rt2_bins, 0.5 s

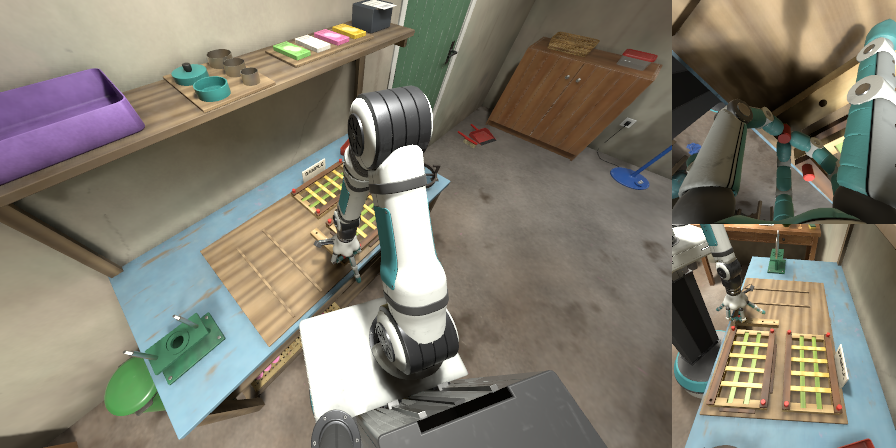R 423 18 48, 0 0 -100, 48 -88 0, 13, tips 0 -15 133, 111 -36 131, 9 11 134, -8 11 134, -111 -36 131. Base. Camera 12 167 881, 56 -16 -81, -27 -96 0

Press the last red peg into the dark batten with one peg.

0 128 128 134 128 128 128 255 128 136 122 119 131 136 123 122 122 132 123 122 137 131 136 128 128 128
